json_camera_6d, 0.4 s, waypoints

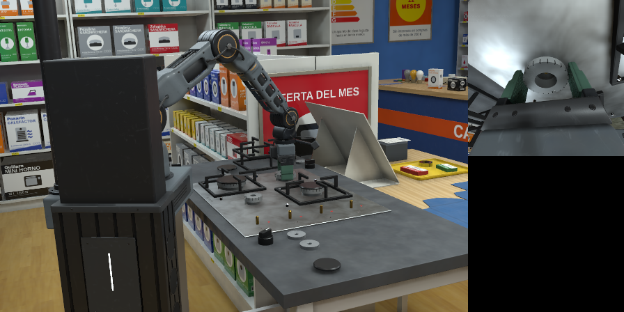R 170 57 1717, 4 97 22, 5 22 -97, 71. Base. Camera 470, -5 -97 -22
{"arm": {"position": [0.170, 0.057, 1.717], "rotation": [0.998, -0.053, 0.035, 0.046, 0.221, -0.974], "gripper": 0.071}, "base": [0.000, 0.000, 0.000]}

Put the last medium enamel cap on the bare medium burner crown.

{"arm": {"position": [0.170, 0.049, 1.715], "rotation": [0.998, -0.053, 0.035, 0.046, 0.224, -0.974], "gripper": 0.087}, "base": [0.000, 0.000, 0.000]}
